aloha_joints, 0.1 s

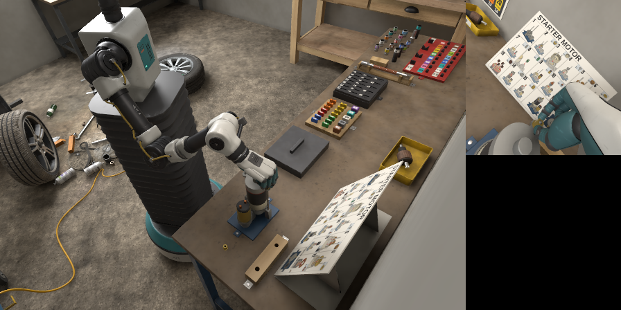R joints 29 19 98 12 -84 11, 576 -357 203, 13 -2 -99, 98 -17 13, 1, tips 15 35 124, 16 58 125, 7 44 63, -10 42 56, -22 41 51. Torso joints 441. Base. Camera 684 -927 970, -23 64 -73, 97 24 -10
[0.515, 0.335, 1.717, 0.206, -1.462, 0.186, 0.01, 0.015, 0.035, 0.124, 0.016, 0.058, 0.125, 0.007, 0.044, 0.063, -0.010, 0.042, 0.056, -0.022, 0.041, 0.051, 0.441, 0.000, 0.000, 0.000]

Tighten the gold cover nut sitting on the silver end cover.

[0.561, 0.167, 1.629, -0.238, -1.516, 0.510, 0.00, 0.017, 0.048, 0.119, 0.018, 0.047, 0.121, 0.007, 0.044, 0.063, -0.010, 0.042, 0.056, -0.022, 0.041, 0.051, 0.441, 0.000, 0.000, 0.000]
